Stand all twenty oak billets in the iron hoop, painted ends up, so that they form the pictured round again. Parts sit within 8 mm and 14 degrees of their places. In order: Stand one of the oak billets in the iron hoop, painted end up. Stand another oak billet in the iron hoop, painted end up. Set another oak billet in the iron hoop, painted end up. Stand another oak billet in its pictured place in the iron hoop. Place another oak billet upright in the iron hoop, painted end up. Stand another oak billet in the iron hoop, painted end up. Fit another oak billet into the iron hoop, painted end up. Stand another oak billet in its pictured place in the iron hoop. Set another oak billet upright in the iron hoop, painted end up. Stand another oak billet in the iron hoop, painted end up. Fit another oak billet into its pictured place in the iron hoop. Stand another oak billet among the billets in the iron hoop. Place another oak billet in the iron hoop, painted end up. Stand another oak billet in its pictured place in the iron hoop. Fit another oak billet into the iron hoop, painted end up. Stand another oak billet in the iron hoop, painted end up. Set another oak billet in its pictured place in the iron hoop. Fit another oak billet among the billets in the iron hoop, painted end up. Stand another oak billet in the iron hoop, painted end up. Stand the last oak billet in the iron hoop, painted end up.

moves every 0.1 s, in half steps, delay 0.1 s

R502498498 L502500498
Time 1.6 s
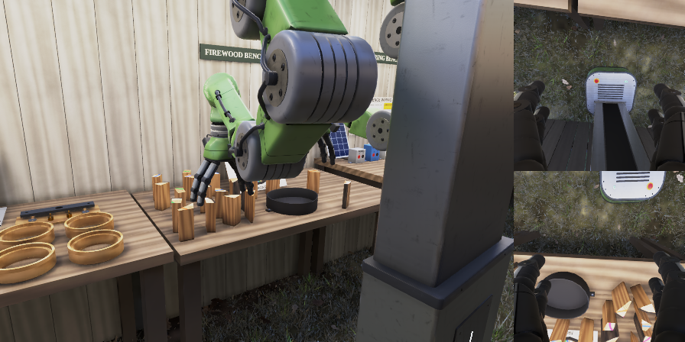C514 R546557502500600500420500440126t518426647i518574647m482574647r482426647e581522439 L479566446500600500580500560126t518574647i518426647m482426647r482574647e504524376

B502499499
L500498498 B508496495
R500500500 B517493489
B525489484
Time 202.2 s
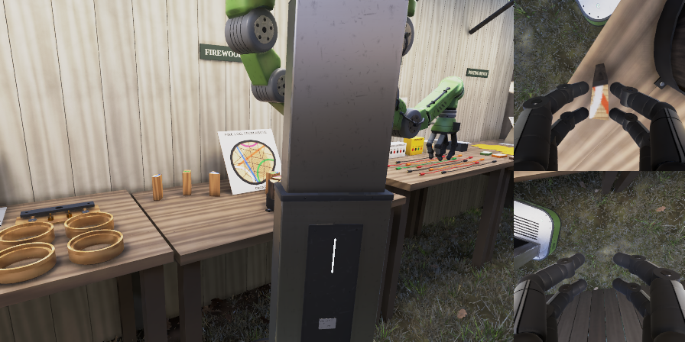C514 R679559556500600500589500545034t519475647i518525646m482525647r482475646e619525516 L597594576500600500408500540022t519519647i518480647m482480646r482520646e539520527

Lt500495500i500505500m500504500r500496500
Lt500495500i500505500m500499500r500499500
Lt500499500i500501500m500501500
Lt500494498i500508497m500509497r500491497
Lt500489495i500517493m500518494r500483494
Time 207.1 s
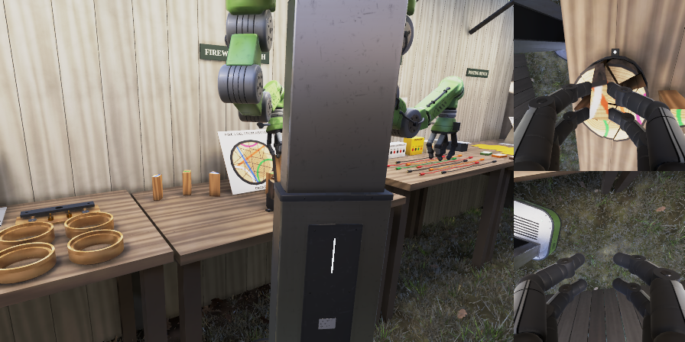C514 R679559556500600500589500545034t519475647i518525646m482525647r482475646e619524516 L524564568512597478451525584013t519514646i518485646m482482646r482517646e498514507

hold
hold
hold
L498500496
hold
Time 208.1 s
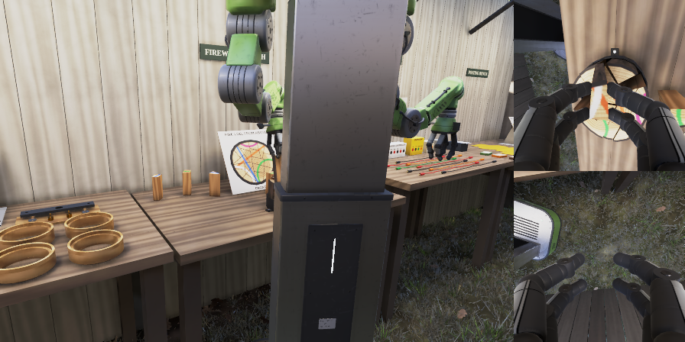C514 R679559556500600500589500545034t519475647i518525646m482525647r482475646e619524516 L524565568512597478451524584013t519514646i518485646m482482646r482517646e498515507

L500508498
L498504498
L496500500500496500500
L495500505498490502500
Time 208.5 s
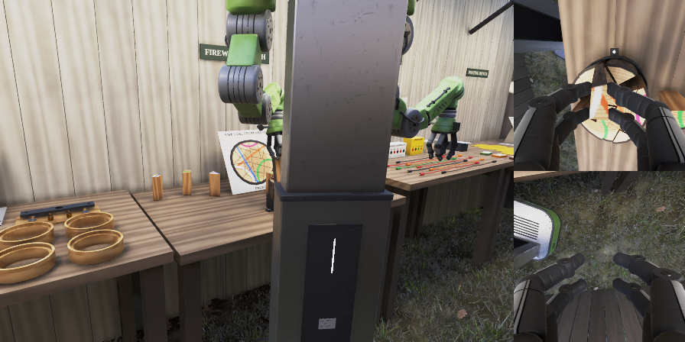C514 R679559556500600500589500545034t519475647i518525646m482525647r482475646e619524516 L524566568512597479450524583013t519514646i518485646m482482646r482517646e498516507

L495500507498486502500
L495500505500488502500
L496498499504492503500
L499500492509498505500
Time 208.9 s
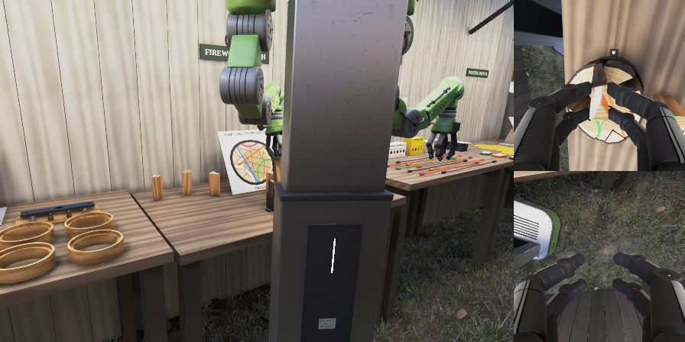C514 R679559556500600500589500545034t519475647i518525646m482525647r482475646e619524516 L523566569511597480443523579013t519514646i518485646m482482646r482517646e498517508

L503502488511500507500
L504502485511500507500
L504500485511500505500
L503502488511502505500
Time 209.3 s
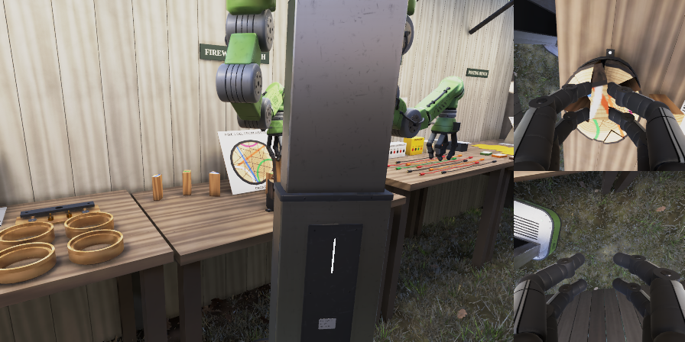C514 R679559556500600500589500545034t519475647i518525646m482525647r482475646e619524516 L524567567507599488442514580013t519514646i518485646m482483646r482518646e497519502

L503502488511502505500
L504502487510502503500
L504502487508502503500
L503502488509502505500
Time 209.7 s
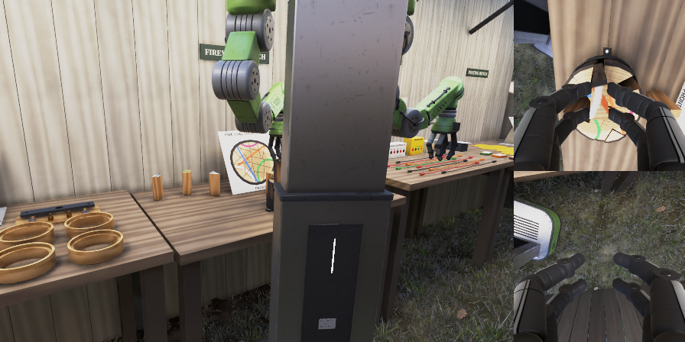C514 R679559556500600500589500545034t519475647i518525646m482525647r482475646e619524516 L525568565504600495443507582013t519514646i518485646m482483646r482517646e496522497

L503502488509500505500
L503502488508500503500
L501500492
hold
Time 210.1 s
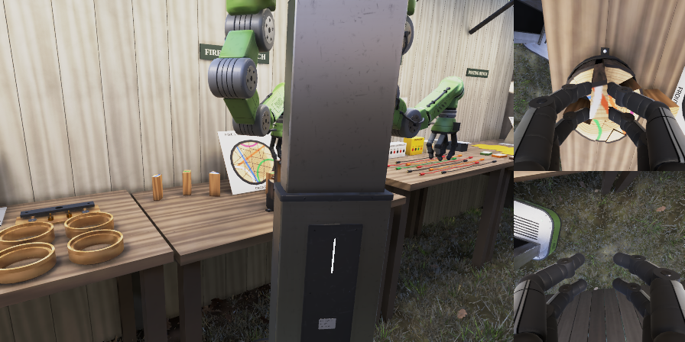C514 R679559556500600500589500545034t519475647i518525646m482525647r482475646e619524516 L526568563501600500443501582013t519514646i518485646m482483646r482517646e495523494

hold
L498500498
L498504498
L498512498500502500500
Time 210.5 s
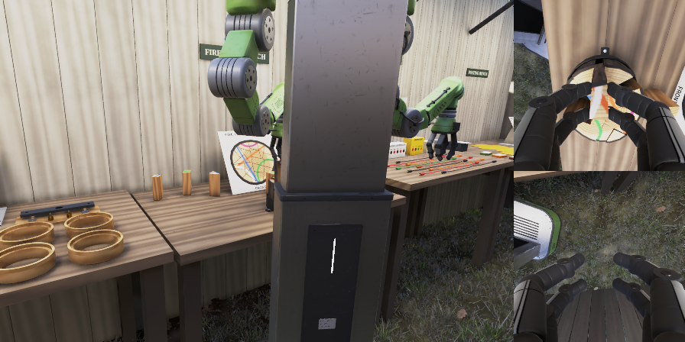C514 R679559556500600500589500545034t519475647i518525646m482525647r482475646e619524516 L526569563502600500443501583013t519514646i518485646m482483646r482517646e495524494

L500530496500506500500
L501544494500510500500
L501550494502512500500
L503548494502512500500
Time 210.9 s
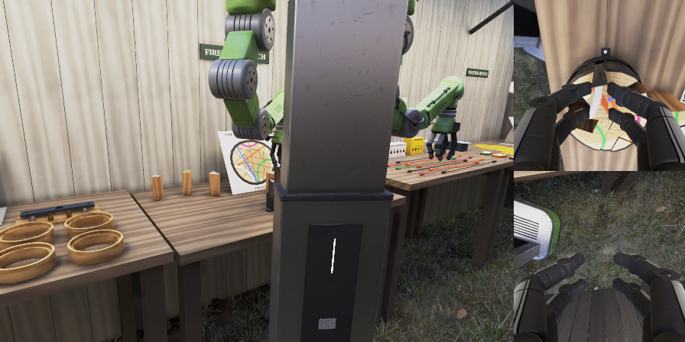C514 R679559556500600500589500545034t519475647i518525646m482525647r482475646e619524516 L526578563501600500449501586013t519514646i518485646m482483646r482518646e495527493

L501538496
L498532498500502500500
L498528498500502498500
L498524498500504498500
